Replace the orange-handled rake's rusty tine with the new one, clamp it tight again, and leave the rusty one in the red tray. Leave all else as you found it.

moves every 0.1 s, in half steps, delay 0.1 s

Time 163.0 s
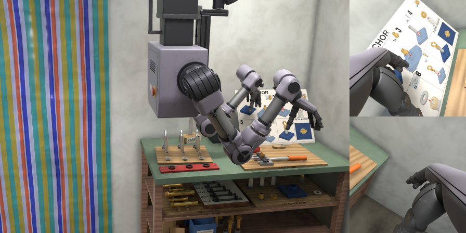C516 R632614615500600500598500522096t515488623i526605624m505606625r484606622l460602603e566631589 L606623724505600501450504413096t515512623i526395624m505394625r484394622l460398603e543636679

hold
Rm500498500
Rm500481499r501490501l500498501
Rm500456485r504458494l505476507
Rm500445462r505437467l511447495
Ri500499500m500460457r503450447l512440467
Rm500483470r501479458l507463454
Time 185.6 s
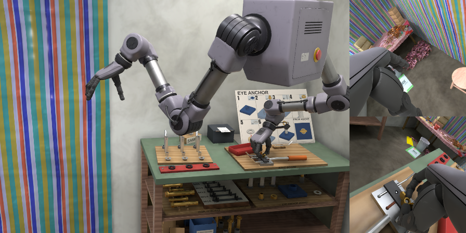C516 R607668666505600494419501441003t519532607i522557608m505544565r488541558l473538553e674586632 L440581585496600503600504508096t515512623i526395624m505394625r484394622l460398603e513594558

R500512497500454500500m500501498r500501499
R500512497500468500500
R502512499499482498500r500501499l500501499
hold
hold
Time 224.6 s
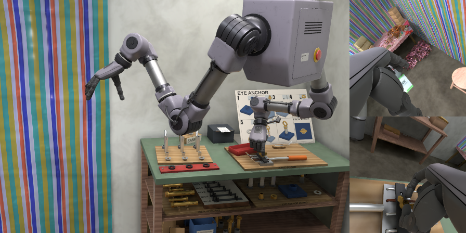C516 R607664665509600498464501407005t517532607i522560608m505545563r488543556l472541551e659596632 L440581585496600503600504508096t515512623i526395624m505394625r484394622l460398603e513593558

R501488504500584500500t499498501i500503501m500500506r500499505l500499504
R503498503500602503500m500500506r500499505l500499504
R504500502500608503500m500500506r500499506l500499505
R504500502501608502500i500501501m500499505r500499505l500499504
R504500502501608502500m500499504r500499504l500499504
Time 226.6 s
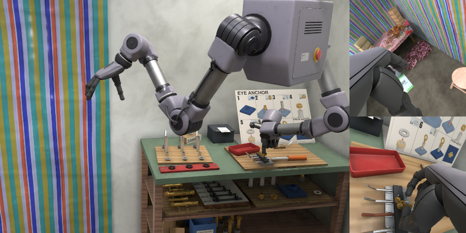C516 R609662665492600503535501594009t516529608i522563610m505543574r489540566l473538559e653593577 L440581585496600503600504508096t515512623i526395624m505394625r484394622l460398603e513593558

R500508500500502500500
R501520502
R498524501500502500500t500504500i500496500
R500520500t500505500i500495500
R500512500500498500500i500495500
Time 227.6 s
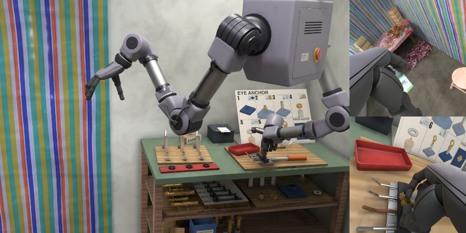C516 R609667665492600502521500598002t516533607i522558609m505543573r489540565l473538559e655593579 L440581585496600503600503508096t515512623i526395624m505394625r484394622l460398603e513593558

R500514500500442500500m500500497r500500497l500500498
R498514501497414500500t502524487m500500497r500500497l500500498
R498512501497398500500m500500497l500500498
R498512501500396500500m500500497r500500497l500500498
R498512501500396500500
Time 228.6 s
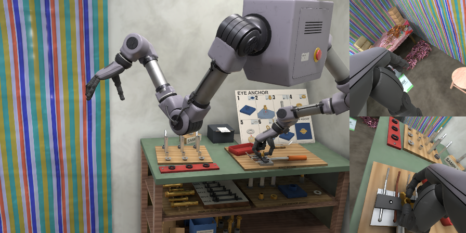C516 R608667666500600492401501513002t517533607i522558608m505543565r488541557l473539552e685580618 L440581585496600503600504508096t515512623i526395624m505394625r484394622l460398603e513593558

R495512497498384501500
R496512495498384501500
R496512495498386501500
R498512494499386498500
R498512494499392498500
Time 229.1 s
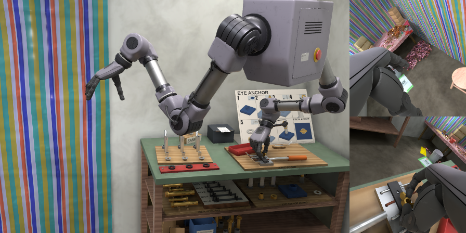C516 R607667665507600496439501421003t517533607i522558608m505544563r488542556l472540551e670589633 L440581585496600503600504508096t515512623i526395624m505394625r484394622l460398603e513594558

R498512494499410498500
R499510496498436501500t502516492i499485491r500501500
R499508498498482501500t500504498i499496498r500501500
R500504500500520500500t500499500i500500501r500499500
R500496500500534500500i500501500r500499500
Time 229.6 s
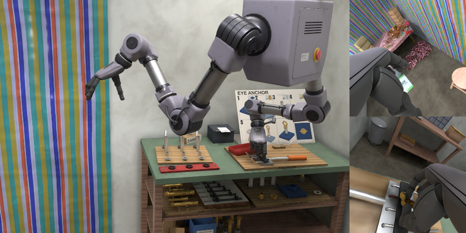C516 R607667665508600499486500401003t517533606i522558608m505544563r488543556l472540551e651599630 L440581585496600503600504508096t515512623i526395624m505394625r484394622l460398603e513594558

R501484502500536500500t500499500
R501472502500536500500t500499500i500502500
R501470502500546500500t500498500i500504500m500500502r500500502l500499502
R501484502500572500500t499498501i500504501m500500506r500499505l500499504
R503496503498598501500m500499507r500498506l500499506
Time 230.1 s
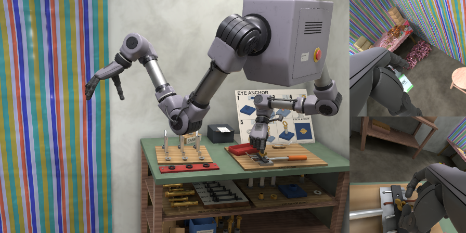C516 R607662665508600497449501414007t517531607i522561608m505544564r488542557l473539552e664592634 L440581585496600503600504508096t515512623i526395624m505394625r484394622l460398603e513593558

R505500503500606503500t499499501m500499507r500499506l500499505
R504500505501610502500m500500505r500500504l500499504
R504500502501610502500r500500503
R503500500501608502500m500500502l500500502
R504500499501608502500m500500501
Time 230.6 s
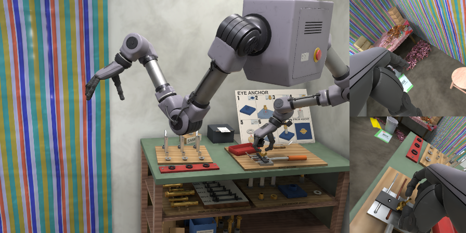C516 R608662666502600491400502494009t515529608i522563609m505544573r489540565l473537559e686576631 L440581585496600503600503508096t515512623i526395624m505394625r484394622l460398603e513593558

R503500497503608503500
R503502497503608500500
R502502496503608500500
R502500496503610500500
R503502495503610497500
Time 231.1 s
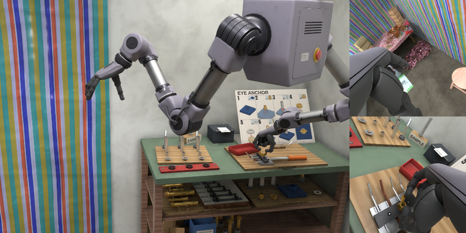C516 R609662665493599493440501580009t515529608i522563609m505543574r489540566l473538560e682582599 L440581585496600503600504508096t515512623i526395624m505394625r484394622l460398603e513593558

R500502497503608497500
R500500497502604499500
R500500497502588499500
R500500497502566496500
R499500498500536497500
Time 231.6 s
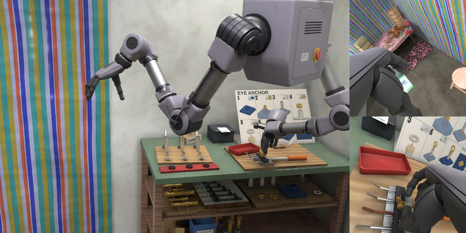C516 R609662665490600501525501597009t515529608i522563609m505543574r489540566l473538560e658591579 L440581585496600503600504508096t515512623i526395624m505394625r484394622l460398603e513593558

hold
hold
hold
R500512500502502499500
R503524500500504500500t500502500i500499500
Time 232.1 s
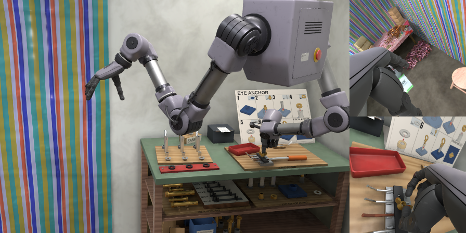C516 R609662665492600502534501594009t515529608i522563609m505543574r489540566l473538560e653593577 L440581585496600503600504508096t515512623i526395624m505394625r484394622l460398603e513593558

R502524499t500505500i500496500
R500516500500500500500i500496500
R500510500502496499500i500496500
R500504500500490500500t500502500i500496500
R503504500500478500500t501502499i500497499
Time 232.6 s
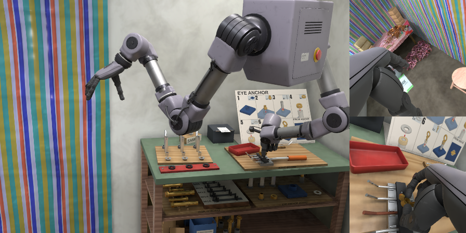C516 R609666665492600503534500594002t515534608i522559609m505543574r489540566l473538560e653594579 L440581585496600503600504508096t515512623i526395624m505394625r484394622l460398603e513593558

R503508500500468500500t502512494i499488493m500500497r500500498l500500498
R502512499500462500500t503521488i498481486r500500497
R500514500500454500500t503524486i498479484m500500497r500500497l500500497
R498514501497430500500i498478485m500500497r500500497
R498514501497406500500m500500497r500500497l500500498
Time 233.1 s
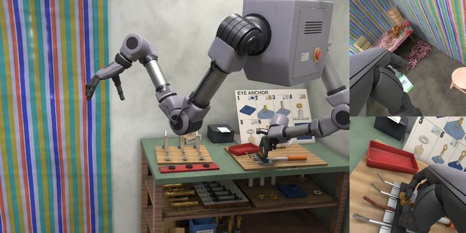C516 R609667665491600500500500600002t517533607i522558608m505544571r489540563l473538557e661591581 L440581585496600503600503508096t515512623i526395624m505394625r484394622l460398603e513593558

R498514501500394500500m500500497r500500497l500500498
R498514501500396500500m500500497r500501497l500500498
R497514500499396498500
R497514500499396498500m500500497r500501498l500501498
R496514498500394500500
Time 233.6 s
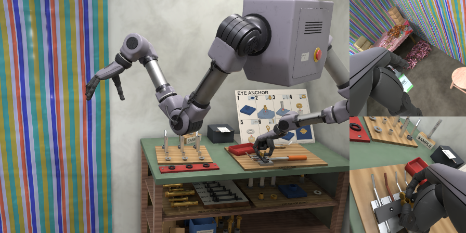C516 R609667666495600493419500559002t517533607i522558608m505544566r488541558l473538554e680584601 L440581585496600503600503508096t515512623i526395624m505394625r484394622l460398603e513593558

R496514498500390500500
R495514497499388498500m500501498r500501499l500501498
R496514495499388498500
R496514495498386501500
R498514494498386501500
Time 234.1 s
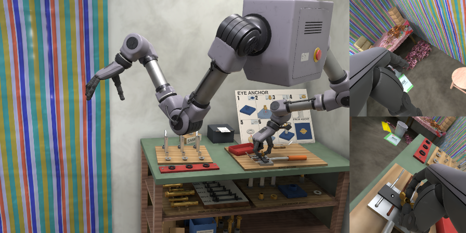C516 R608667666504600493407501464003t517533607i522558608m505545563r488542556l472539551e681581630 L440581585496600503600504508096t515512623i526395624m505394625r484394622l460398603e513593558

R498514494497386500500
R499514493499386498500
R499512493500398500500
R501512494499416498500t502523488i498479487r500501499l500501500
R502510496497454500500t501512495i499489494
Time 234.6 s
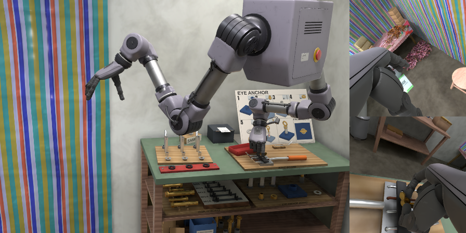C516 R607667665508600499478501403003t517533607i522558608m505545563r488542556l472539551e657597632 L440581585496600503600504508096t515512623i526395624m505394625r484394622l460398603e513594558

R502508499499500498500t500499500i500499500r500499500l500499500
R503502500500528500500i500501500r500499501l500499500
R503492500500534500500t500499500
R503480500500534500500t500499500i500502500
R501470502500538500500t500498500i500502500
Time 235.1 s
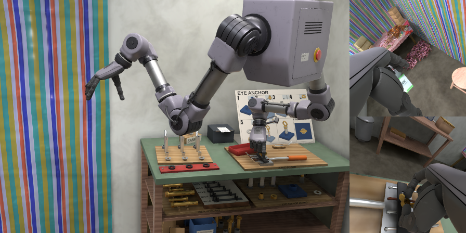C516 R608666665509600498472501404004t517532607i522559608m505545563r488542557l472539551e656597632 L440581585496600503600503508096t515512623i526395624m505394625r484394622l460398603e513594558

R503476503498558501500i500503501m500499504r500499503l500499503
R501488504498584501500t499498501i500503501m500498507r500499505l500499505
R503498503500602500500m500498507r500498506
R503500503501608502500i500502501m500500506r500499505l500499505
R504500502501608502500m500501504r500499504
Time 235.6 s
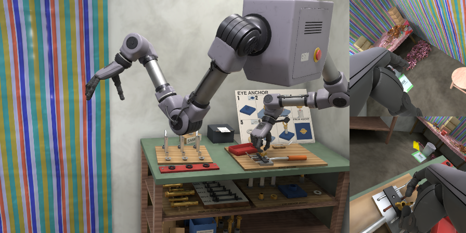C516 R608662665507600493417502444008t516530608i522562609m505542570r489540562l473538556e676583636 L440581585496600503600503508096t515512623i526395624m505394625r484394622l460398603e513593558

R506500501501610502500m500501503r500500503
R503502500503608503500l500500501
R503502497503608503500m500500501
R503500497501610502500
R503500497503608500500
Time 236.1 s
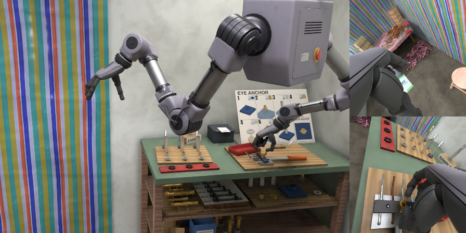C516 R609662665497600491408501539009t516529608i522563610m505543574r489540566l473537559e688576619 L440581585496600503600503508096t515512623i526395624m505394625r484394622l460398603e513593558

R502500496504610499500
R502502496504608499500
R502502496502610499500
R500500497502610499500
R499500496502600499500
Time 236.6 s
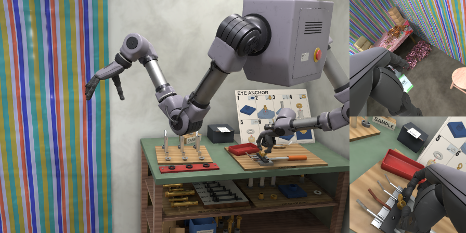C516 R609662665491600497483502599009t516529608i522563610m505543574r489540566l473537559e671587586 L440581585496600503600504508096t515512623i526395624m505394625r484394622l460398603e513593558

R499500496503582497500
R500500497503554497500
R500500500500524497500
hold
hold
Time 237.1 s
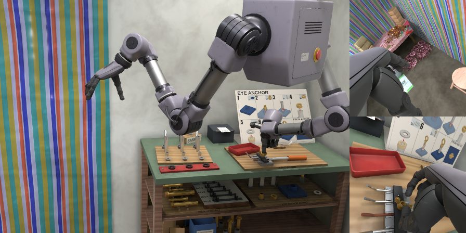C516 R609661665492600502534500594009t516529608i522563610m505543574r489540566l473537559e654593577 L440581585496600503600504508096t515512623i526395624m505394625r484394622l460398603e513593558

R499502498500500500500
R497512500500502500500
R498522501500504500500t500501501i500498500
R498524501t500505501i500495500
R500518500i500495500
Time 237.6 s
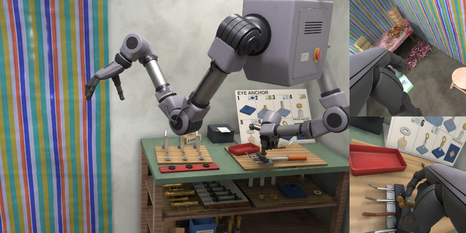C516 R609664665492600503535500594008t516530609i522562610m505543574r489540566l473537559e653594578 L440581585496600503600504508096t515512623i526395624m505394625r484394622l460398603e513593558

R502510499500496500500i500495500
R502504499500490500500t500503500
R502504499500478500500t500504497i499494497m500500499r500500499l500500499
R503506500500466500500t501511493i499488492m500500497r500500497l500500498
R503508500500460500500t502516490i499483488l500500497
